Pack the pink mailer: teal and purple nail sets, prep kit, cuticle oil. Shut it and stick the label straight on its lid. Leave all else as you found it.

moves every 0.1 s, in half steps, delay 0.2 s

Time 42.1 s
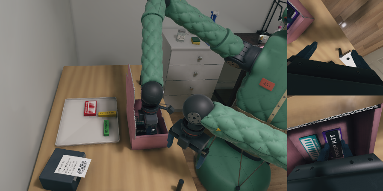C538 R516672402500600500517500401047e524556513 L545651357500600500574500433110e662612312

R503472500
R503448500
R503422500
R501408512
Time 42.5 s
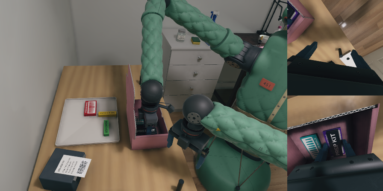C538 R515670402500600500516500401047e525555515 L545651357500600500574500433110e662612312

R500418537
R495440566
R492470593500502500500
R491492609e500538600
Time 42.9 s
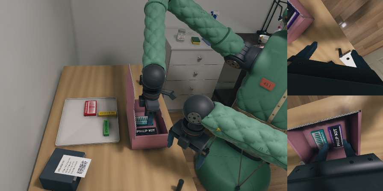C538 R515653405500600500516500401047e528550523 L545651357500600500574500433110e662612312

R491496612e502548603
R492496610
R494496612
R492496613
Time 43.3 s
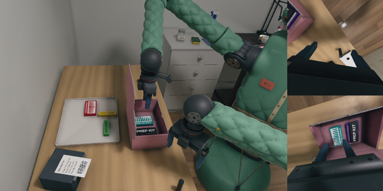C538 R513650427500600499516499401047e530556547 L545651357500600500574500433110e662613312

R489498616
R484498606
R478498594503502500500e512604583
R468498584e509608566
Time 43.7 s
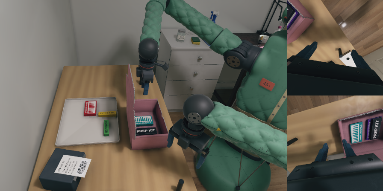C538 R511650451500600499516499401047e535572574 L545651357500600500574500433110e662613312

R442498566
R414498549
R398498524
R394498502
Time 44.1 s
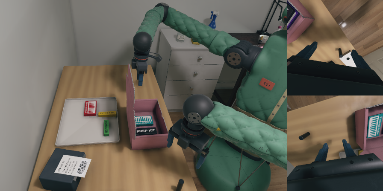C538 R502650468500600499515499401047e537596590 L545651357500600500574500433110e662613312

R393494487
R391496484
R390496482500502503500
R392498478
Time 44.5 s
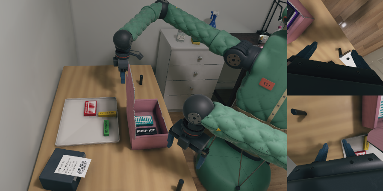C538 R480651470501600500515500401047e535586584 L545651357500600500574500433110e662613311

R400498460
R418500437
R460500410
R501502394
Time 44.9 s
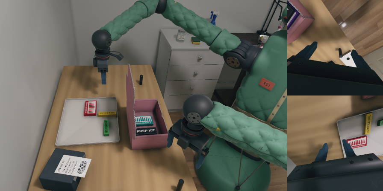C538 R457651465501600500514500401047e530574567 L545651357500600500574500433110e662613312

R530502393
R541504395498502501500
R543520411
R540538430
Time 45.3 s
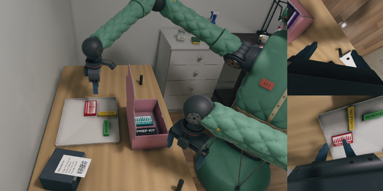C538 R454653444500600500514500401047e525566546 L545651357500600500574500433110e662613311

R529544458
R518536484
R510520497
R506504501
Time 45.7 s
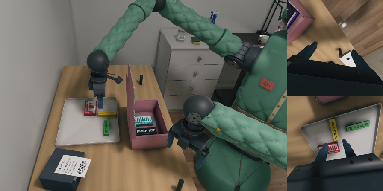C538 R462660429500600500513500401047e523564534 L545651357500600500574500433110e662612312

hold
hold
R503506500500500500488
R503518500
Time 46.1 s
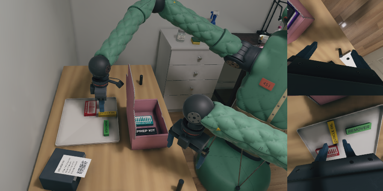C538 R463663428500600500513500401047e522565534 L545651357500600500574500433110e662612312

R503524500
R503524500
R503524500
R504526502
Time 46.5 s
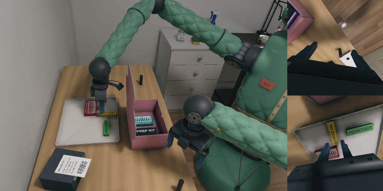C538 R463667428500600500513500401035e521566533 L545651357500600500574500433110e662612312

R504528502
R503524500
R502512499
R503502500
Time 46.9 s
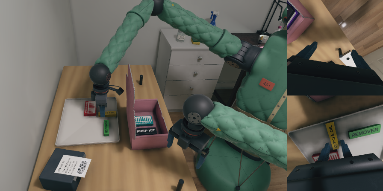C538 R463673429500600500513500401035e520568532 L545651357500600500574500433110e662612312

hold
hold
R503494500500500500497
R503496500500500500497
hold
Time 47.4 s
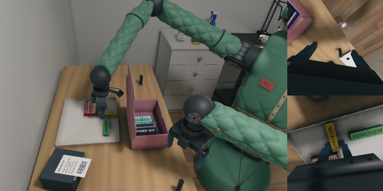C538 R463676428500600500513500401035e520569531 L545651357500600500574500433110e662612312

R503496500501500502497
hold
R503494500500500500497
hold
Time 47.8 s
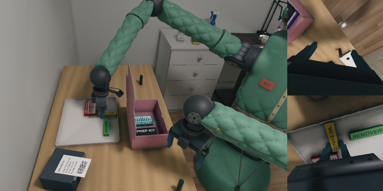C538 R463676428500600500513500401029e520569531 L545651357500600500574500433110e662612312

R503496500500500500497
hold
R503496500500500500497
hold
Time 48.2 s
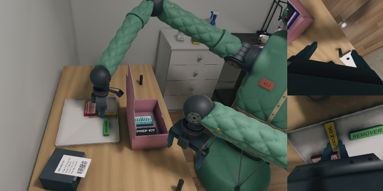C538 R463675428500600500513500401023e520569531 L545651357500600500574500433110e662612312

R503496500500500500497
hold
R503496500500500500497
R501492502500500500497
R501476502500500500497
R503456500500500500497
R500428500500500500497
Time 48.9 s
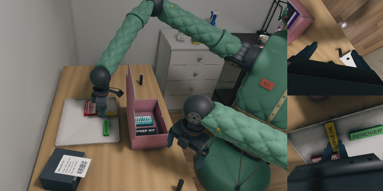C538 R463675428500600500513500401021e520569531 L545651357500600500574500433110e662612312

R495408504501500502497
R488404524501500502497
R484414552500500500497
R479446583500500500497
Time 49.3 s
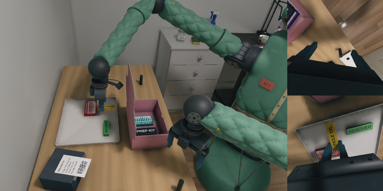C538 R462662429500600500513500401021e522565534 L545651357500600500574500433110e662612312

R479474603500498500497
R488492611500498500497
R502494610500500500497
R534494599502500499497
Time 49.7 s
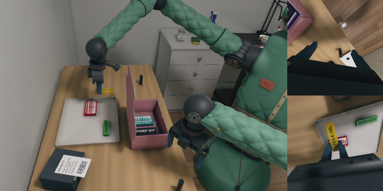C538 R457650445500600500514500401021e526565549 L545651357500600500574500433110e662612312

R567492583502500499497e524554592
R595494554501500502497
R611496535501500502497
R616496521502498499497
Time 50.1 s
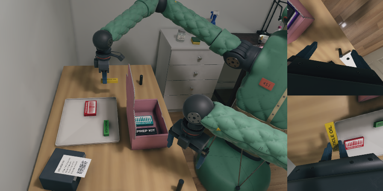C538 R463650465500600499514499401021e532576572 L545651357500600500574500433110e662613311

R618496517502498499497
R618498507502500499497
R611498492502500499497
R594496462502500499497
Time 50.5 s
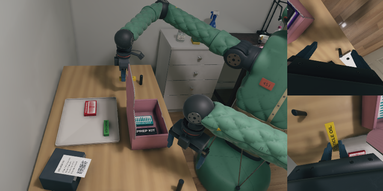C538 R487650471499600500515500401021e537591588 L545651357500600500574500433110e662613311

R569496436502500499497
R545498417
R523500408499500498500
R507500402497500500497
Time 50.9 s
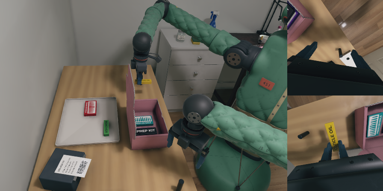C538 R505650464499600501515501401021e537585585 L545651357500600500574500433110e662613311

R503498393497500500497
R504498388497498500497
R504498388500498500497e471452367
R504500402500500500497e475468379
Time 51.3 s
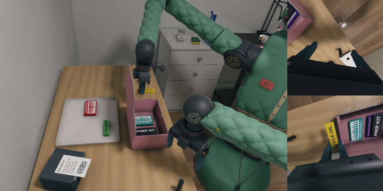C538 R508651443500600501515501401021e533564563 L545651357500600500574500433110e662613312

R503500428497500500497
R504498455497500500497
R502496479
hold
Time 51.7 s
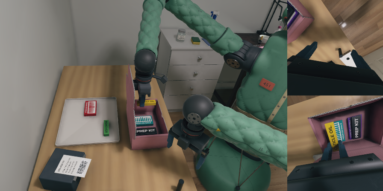C538 R508651423500600501516501401021e529555542 L545651357500600500574500433110e662613312

hold
R503516498
R504538495500500500497
R502560496500500500497
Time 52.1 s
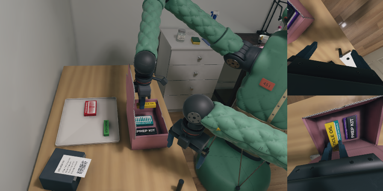C538 R508651421500600500516500401021e529554539 L545651357500600500574500433110e662613312

R502572499501500502497
R503564500498500501497
R504546499498500501497
R503530500500500500497
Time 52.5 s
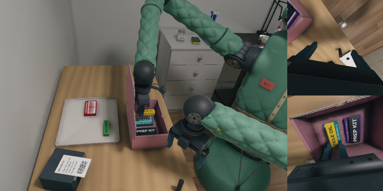C538 R508663420500600500516500401021e526557535 L545651357500600500574500433110e662613312

R503522500500500500497
R503510500500500500497
R502500499500500500497
hold
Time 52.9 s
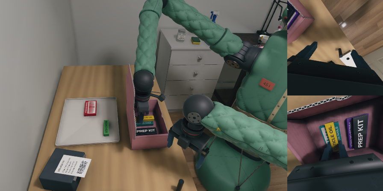C538 R508672420500600500516500401021e524560532 L545651357500600500574500433110e662613312

hold
R503498500500500500513
hold
hold
hold
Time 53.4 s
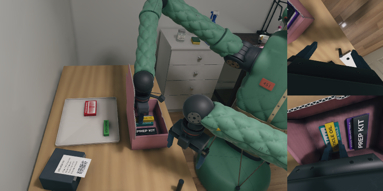C538 R508672420500600500516500401021e524560532 L545651357500600500574500433110e662613312

R501494502
R503482500 L498494501500506500500
R503468500 L492490503500514500500
R507452502 L486484505501524502500
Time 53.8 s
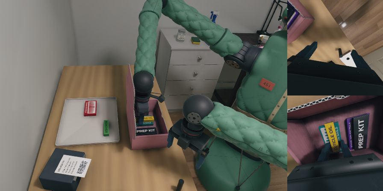C538 R508672420500600500516500401034e524560532 L545651357500600500574500433110e662613312

R511440502498498501500 L482480506500532503500
R513434500498488501500 L478480507500536503500
R511436502501478502500 L478480507501536502500
R510444503501472502500 L476480505501538502500
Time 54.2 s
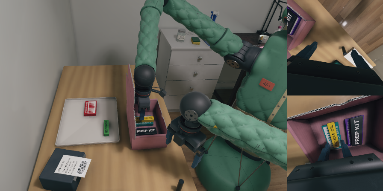C538 R509664420500600499517499401034e526557535 L542648358500600500561500421110e659612313

R509452506498472501500 L478480507500538503500e474494519
R504458512498470501500 L476480508500538503500e471492522
R503458518498470501500 L476478508500538503500
R500462523498470501500 L476478508501538502500
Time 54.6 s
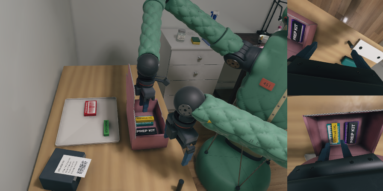C538 R510652420499600499534499406034e529555540 L536645359499600501537501407110e655610317

R499464526498470501500 L478478507501538502500
R496464528498470501500 L478478507500538503500
R496464528498470501500e496524525 L478480507500538503500
R496462528500470503500e496524525 L478478507501538504500
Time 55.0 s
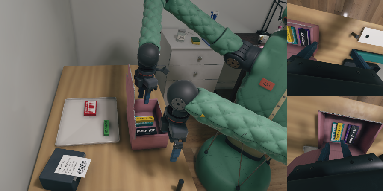C538 R510644425499600497555498416034e530558548 L531641361498600502509502400110e650608320

R498464527500472503500 L478478507500538503500
R498464527500470500500 L478478507501538502500
R499462528500470500500 L476478508501538502500
R497464530498470501500 L478480507500538503500e467494530
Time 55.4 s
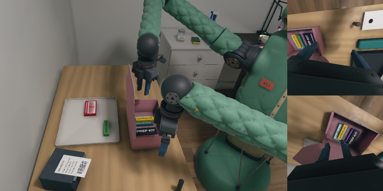C538 R508637431498600496572498430034e530562557 L525637362497600503481502402110e646607324

R496462528498470501500 L478478507500538503500e470490530
R496464528498470501500 L479478508500538503500e468494531
R495466524500470503500 L478480507500538503500e465496534
R491472524500470503500 L478480507501538502500e468496534
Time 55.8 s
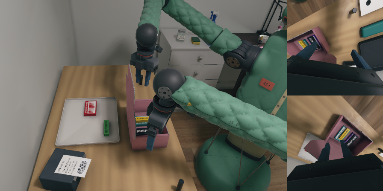C538 R507630437499600495586498449034e532567564 L520633364497600504454502411110e641604328

R487472522498470501500 L478478507501538502500
R483476520498470501500 L479478508500538503500
R480480520498470501500 L478478507501538504500
R478484517500472503500 L478480507500538503500
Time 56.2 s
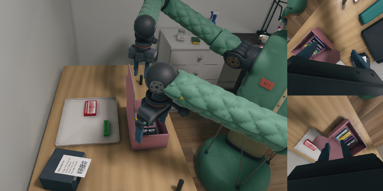C538 R504624442499600493595499469034e533571569 L514629365497600506431502428110e636602333

R472486516500470503500 L478480507500538503500
R468490514500470500500 L479478508501538502500
R466494511498470501500 L479478506501538502500
R466496508498474501500 L479480508500536503500
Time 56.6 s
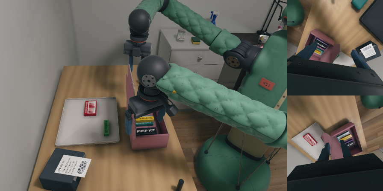C538 R499621446499600492600500491034e533574572 L509625367497600507413501451110e631600339

R470494507498478501500 L480482507500532503500e469488546
R481494504500482503500 L486484505500526503500
R488494504500488503500 L492486503501518502500
R497496502 L500492500501508502500
